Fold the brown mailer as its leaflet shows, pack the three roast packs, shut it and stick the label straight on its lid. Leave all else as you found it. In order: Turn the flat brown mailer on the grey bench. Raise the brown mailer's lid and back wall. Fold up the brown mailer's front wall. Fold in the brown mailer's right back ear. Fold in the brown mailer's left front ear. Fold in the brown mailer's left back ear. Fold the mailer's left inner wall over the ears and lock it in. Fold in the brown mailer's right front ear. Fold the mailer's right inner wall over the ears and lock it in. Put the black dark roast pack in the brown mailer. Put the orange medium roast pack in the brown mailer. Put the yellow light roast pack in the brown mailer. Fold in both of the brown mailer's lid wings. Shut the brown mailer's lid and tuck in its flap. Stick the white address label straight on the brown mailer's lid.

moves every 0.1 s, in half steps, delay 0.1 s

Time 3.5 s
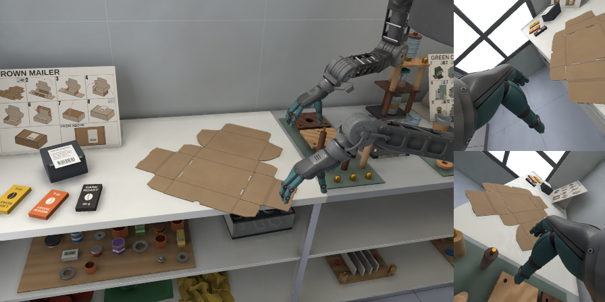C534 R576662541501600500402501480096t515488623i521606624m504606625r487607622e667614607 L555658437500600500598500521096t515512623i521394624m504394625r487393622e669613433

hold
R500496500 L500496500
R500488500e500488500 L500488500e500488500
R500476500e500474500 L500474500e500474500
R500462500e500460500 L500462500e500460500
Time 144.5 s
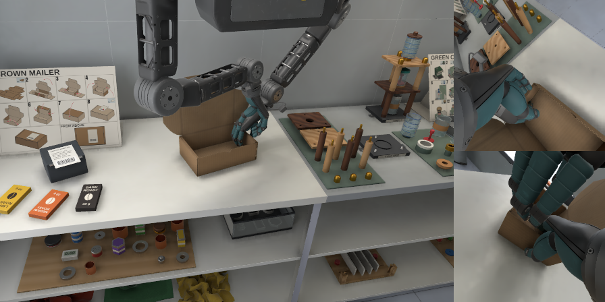C534 R523688542500600500414500449004t515544622i521563624m504563624r487563620e594573587 L522664527458591498410458486050t515486625i521421626m504421625r487420622e457604465

R500506500 L498524498
R500508500 L496522499
R500508500 L491524497500500502500
R502510500 L487528494i500494501
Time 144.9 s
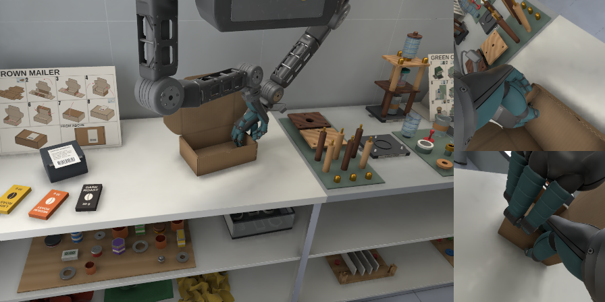C534 R523689542500600500414500449004t515544622i521563625m504563623r487563620e594573587 L523668528459591499410459486047t515486625i521426625m504421625r487420622e457604466

R502512500 L483532493i501491501m500497501
R502514500 L479534493i501488502
Li501485502m500494503
Li501482503m500492504
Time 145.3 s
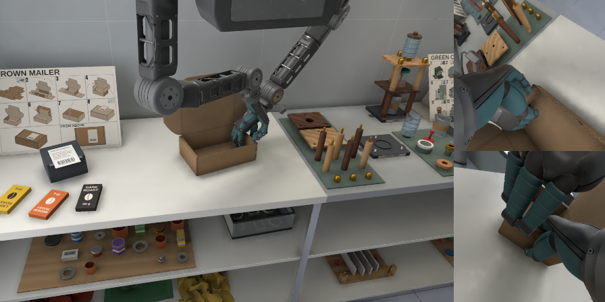C534 R523690542499600500414499449004t516544622i521563624m504563623r487562620e593574586 L523670528461592500409461486042t515486625i521431623m504427623r487420622e456604466

Li501479502m500490504
Li501477502m499489504
R498500498500500500500 L498500498500500500500i501475502m499487505
Li501474502m499486505
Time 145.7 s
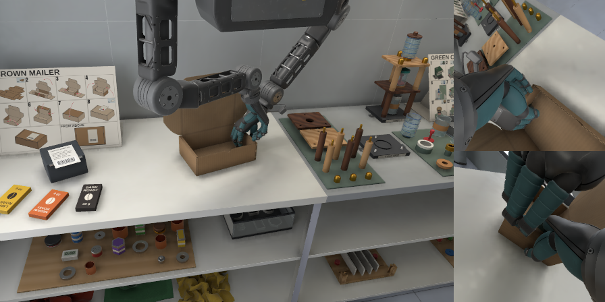C534 R523690542499600500414499449004t516544622i521562624m504562623r487562620e593574586 L523670528461592500409461486043t515486625i521430624m504426623r487420622e456604466

Li501475500
Rt502518492m500495499 Lm500493502
Lm500495501
R500504500 L492520489497500507500i502485499m501498501
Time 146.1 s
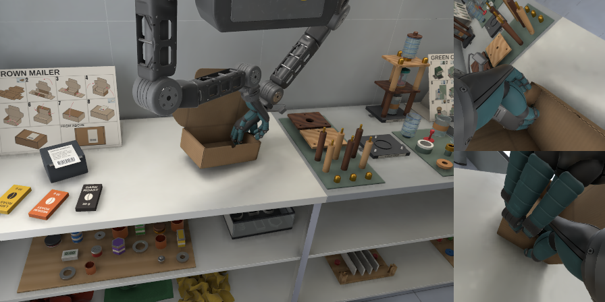C534 R523690542499600499414499449005t515542623i521561624m504562623r487562620e593574586 L524668529463593501408464485055t515486625i520417626m503415627r487420622e456604465

R502510500 L481538481494500513500m501500501
R502514500502500498500t502520492 L469554475491500518500i503487499m501502500
L465554475491502518500i503487499m501501500
R504512501 L468550481m501496502
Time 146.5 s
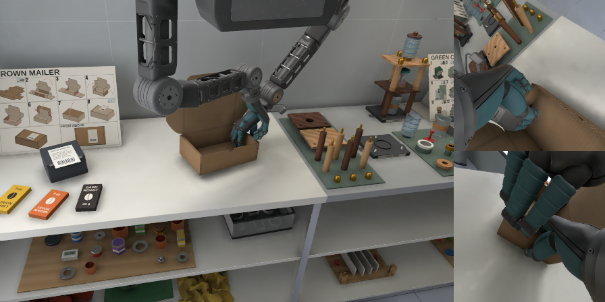C534 R522690542499600500414499449004t515543623i521561624m504562623r487563620e593574586 L523669527461592500409461486045t515486625i521427624m504425624r487420622e456604465

R500500498500500500500 L500500498500500500500i502476501m501491503
Rt502517493i499484494m501494498 Li502474502m501489504
Li502475501m501491503
Rt503519491i499487495r501498499 Lm500501500
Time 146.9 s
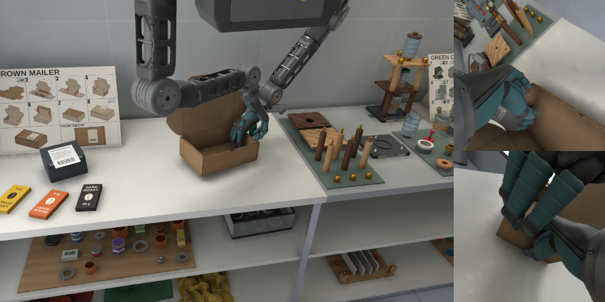C534 R522690541499600499414499449004t515542623i521561624m504562623r487563620e593574586 L523668528463593500408463485054t515486625i522418625m505416627r487420622e455604465

Li501484499m499505498
Li501487499
Li501489499
Li501490499
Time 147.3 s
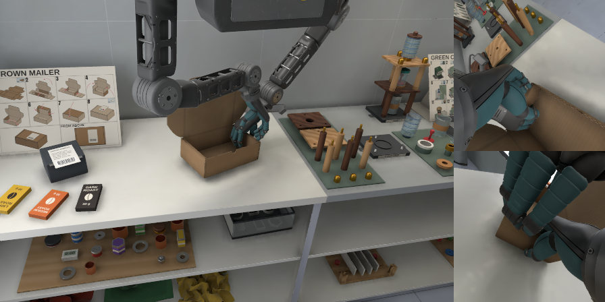C534 R522690542499600500414499448004t515542623i521560624m504562623r488563620e593574586 L524667528463593500408463486053t515486625i521415626m504420625r487420622e456604465

Li501491499
Li501491499
Li500491500
Li500491500
Li500492500
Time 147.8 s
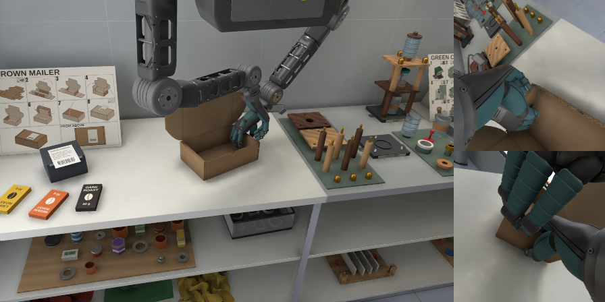C534 R522690542499600500414499448004t515542623i521560624m504562624r488564620e593574586 L524668528463593500408463486052t515486625i522418625m504420625r487420622e456604465

hold
L492508501498500511500i500493500
L490502502497500517500
L486494498i500494500
L481488495i500496501
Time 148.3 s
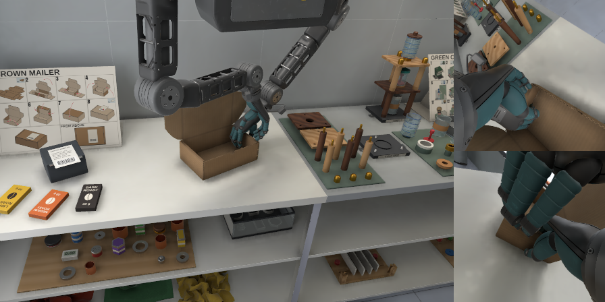C534 R522690542499600500414499449004t515542623i520560624m504562624r488564620e593574586 L523667528459591499410459486052t515486625i522416625m504420625r487420622e457604467

L485490494i500500501
Li500507500
Li500508499
Rt504519492
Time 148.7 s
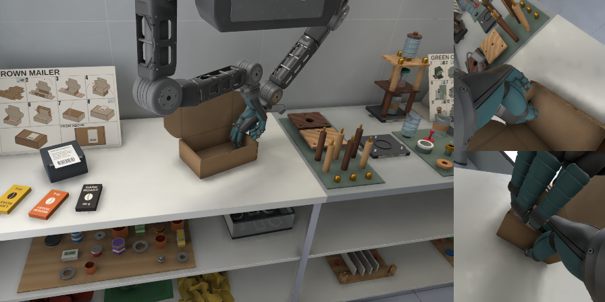C534 R522690542499600500414499449004t515542623i520561624m504562624r488563620e593574586 L520666527456590499411456486053t515486625i521415626m504420625r487420622e456604466

Rt503515494i500490496m500496498 L502502500500498500500
R498500498500496500500t501505498i500497499m500499499r500499500 L508506499500492500500
R495500497500494498500t500499500i500501500m500501500r500501500 L512512496502486498500
R493500497t500497500i500503500m500503500r500504500 L508516497502488498500
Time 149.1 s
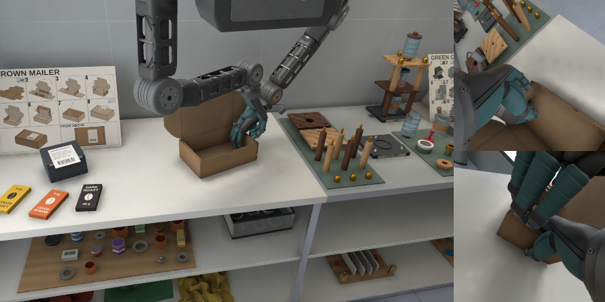C534 R522690542499600500415499448005t515542623i521562624m504562623r488563620e592574586 L521666527456590498411456484051t515486625i521420625m504420625r487420622e457604466

R493500495t500495500i500504500m500505500r500506500 L502516498
R493500495500498500500t500483501i500511501m500510501r500508501 L500510500
R493500495i500508501m500506501r500504501
R491502495t500489501i500502501m500501502 Li499497501
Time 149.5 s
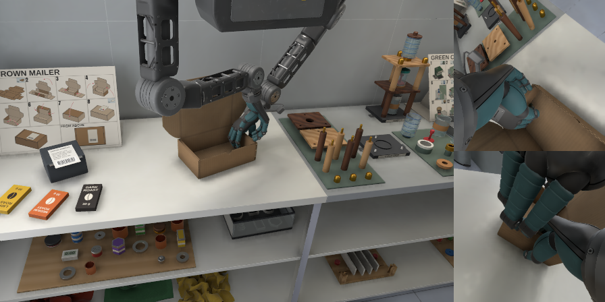C534 R521690541500600500416500446019t515535624i521568625m504569624r488569620e589573587 L523668526458590496412458479049t515486625i521423625m504420625r487420622e458604465

R495506495m500499501r500500501 Li499496501
R498508498
R503512504 L496506499i500495501
R507516505i500501500 L494510499i500494501
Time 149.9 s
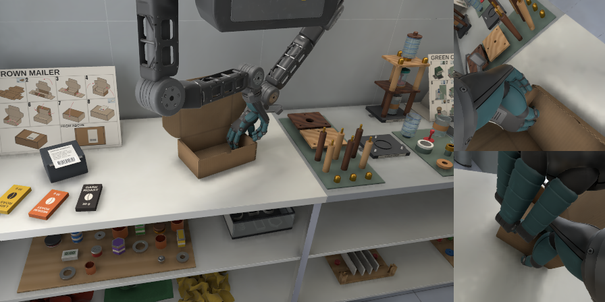C534 R519690540500600499416499446031t515524624i521569625m504570625r488571621e588574587 L523668526458591496412458479049t515486625i521424625m504420625r487420622e458604464

R509518507 L493514497i500493501
R509520507i500502500 L491520497
L487524496i500490500
R509518507 L483528495i501488501
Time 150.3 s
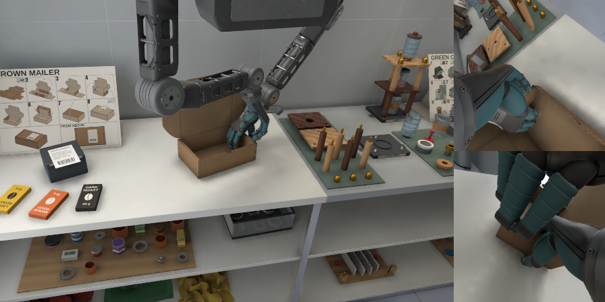C534 R519690540498600498416497446032t515523624i521569624m504570625r488571622e588574587 L523669526459591496411459479047t515486625i521427625m504420625r487420622e457604464

Ri500502501 L481530493i501485501
Li501483502
L478528491i500481502
Ri501501502m499499502 Li500479502
